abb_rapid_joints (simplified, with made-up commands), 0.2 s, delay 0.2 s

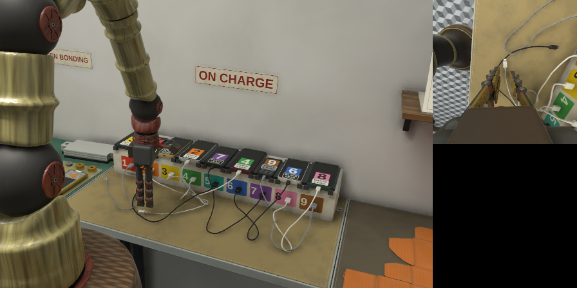R joints 1 13 44 96 4 27 -100, 519 2 57, 0 3 -100, 99 11 0, 24. Torso joints 268. Base. Camera -448 -409 682, 89 20 -40, 23 -97 3
MoveAbsJ [0.8,12.8,43.7,96.1,3.6,27.5,-100.3], v10, fine, tool0;
g_MoveTo 23.8;
Set_torso [268.0];
Set_base [0.0,0.0,0.0];

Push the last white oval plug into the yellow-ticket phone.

MoveAbsJ [1.7,16.5,45.3,94.1,1.2,23.8,-98.7], v80, fine, tool0;
g_MoveTo 16.8;
